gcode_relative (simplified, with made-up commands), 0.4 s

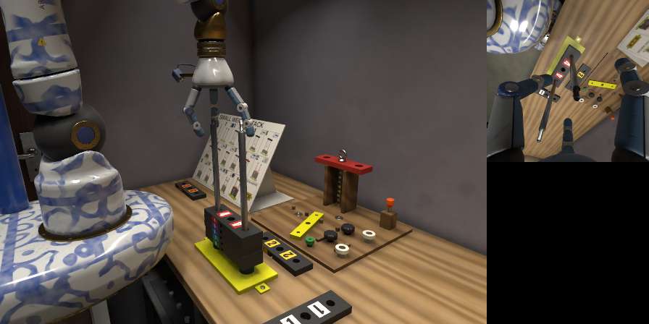R 336 -10 312, -1 0 -100, 100 3 -1, 120, tips 0 -35 146, 73 42 146, -73 42 145. Base. Camera 21 -615 431, 52 81 -28, 84 -54 -3

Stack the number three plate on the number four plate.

G91 G1 X-1.3 Y109.1 Z15.7 A0.0 B-0.3 C-0.4 S120.2
